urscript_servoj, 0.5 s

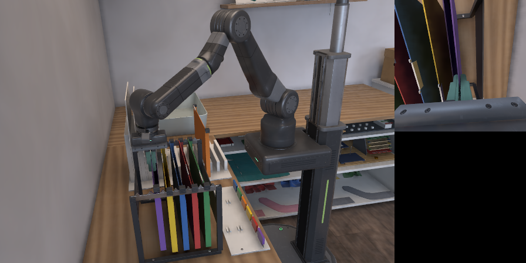R joints -31 48 67 0 65 121, 604 247 245, 0 0 -100, 100 0 0, 2. Torso joints 526. Base. Camera 592 1194 766, -14 -91 -40, -98 17 -5
servoj([-0.5357, 0.8373, 1.1637, -0.0007, 1.1390, 2.1117])
rq_move(251)
set_torso([0.526])
set_base([0.000, 0.000, 0.0000])

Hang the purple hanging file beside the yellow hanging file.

servoj([-0.5354, 0.8583, 1.1734, -0.0013, 1.1093, 2.1116])
rq_move(210)
set_base([0.000, 0.000, 0.0001])
